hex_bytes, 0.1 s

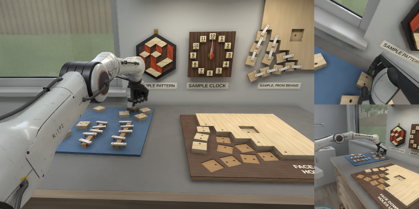R -145 366 1019, -14 99 2, 15 0 99, 29, tips 23 31 154, 23 101 156, 9 62 105, -14 57 94, -30 56 84. Base. Camera 389, 0 32 95, 100 1 0

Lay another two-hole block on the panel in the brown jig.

800800800800800800C9D800800800800800800800800800800800800800800800800800800
